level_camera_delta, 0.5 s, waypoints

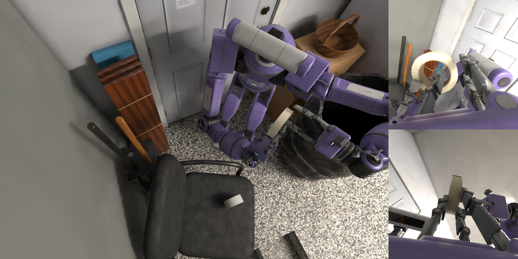R 286 800 312, 8 -99 14, 74 -4 -67, 24. L 330 721 334, -74 4 67, 52 -59 62, 42. Camera 2164, 0 93 37, 100 0 0

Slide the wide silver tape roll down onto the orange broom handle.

R490499503498499495476 L533560446493495484547
